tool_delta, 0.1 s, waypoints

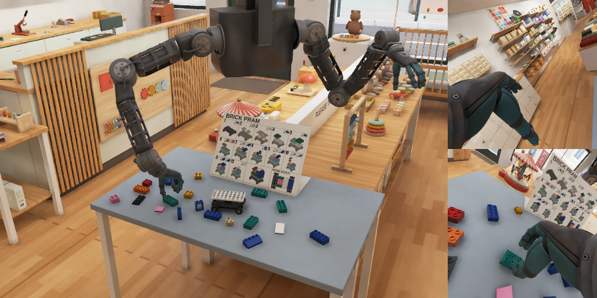R -237 909 1537, -2 100 3, 69 -1 72, 46, tips 15 16 124, 24 77 125, 6 77 125, -10 40 66. L 675 492 1581, 10 94 -33, -30 34 89, 96, tips 15 12 123, 21 -106 124, 4 -106 125, -13 -107 122. Base. Camera 959, -1 42 91, 100 2 0

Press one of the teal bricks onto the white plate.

R500500504500500501501t500501500i500500499m500500500r500500500 L500500499 B500500500
